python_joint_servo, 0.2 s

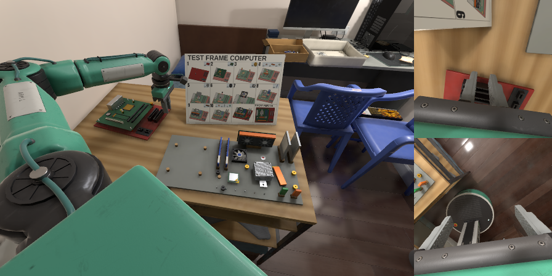R joints 113 56 -91 124 -70 97 -111, 441 -235 284, 0 0 -100, 0 -100 0, 110. L joints 85 85 -94 95 88 -81 -54, 495 604 77, 1 0 -100, -90 -43 -1, 21. Torso joints 608. Base. Head 40 47. Camera 115 52 579, 52 44 -73, 64 -77 0
right.servo_j([1.964, 0.983, -1.593, 2.169, -1.217, 1.698, -1.935])
right.gripper.move(0.110)
left.servo_j([1.482, 1.479, -1.633, 1.652, 1.545, -1.412, -0.948])
left.gripper.move(0.021)
torso.move(0.608)
base.move(0.000, 0.000, 0.000)
head.move(0.697, 0.822)

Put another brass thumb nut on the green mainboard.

left.servo_j([1.464, 1.443, -1.608, 1.796, 1.520, -1.425, -0.565])
